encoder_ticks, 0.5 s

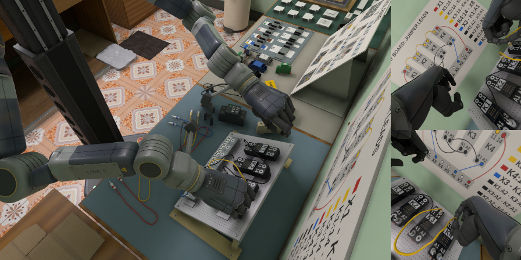R joints 28 53 -65 73 31 -45 26, 673 -85 142, 27 18 -94, 93 22 31, 0, tips 18 36 105, 20 49 106, 6 44 70, -10 41 62, -21 40 56. L joints 36 51 -75 84 1 -36 33, 680 109 186, 62 3 -78, -72 40 -56, 10, tips 18 -30 106, 18 -65 108, 6 -44 74, -10 -40 66, -21 -39 59. Torso joints 613. Base. Camera 746 -315 734, -37 46 -80, 82 58 -5
2368,2647,1310,2883,2403,1535,2349,0,18,36,105,20,49,106,6,44,70,-10,41,62,-21,40,56,2460,2626,1192,3000,2064,1644,2427,10,18,-30,106,18,-65,108,6,-44,74,-10,-40,66,-21,-39,59,613,0,0,2048

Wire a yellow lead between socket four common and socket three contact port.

2354,2639,1308,2833,2407,1571,2334,1,19,45,104,20,44,104,6,44,69,-10,41,61,-21,39,56,2454,2629,1194,2990,2067,1648,2428,10,18,-29,107,17,-65,108,6,-44,73,-10,-40,66,-21,-39,60,612,0,0,2048
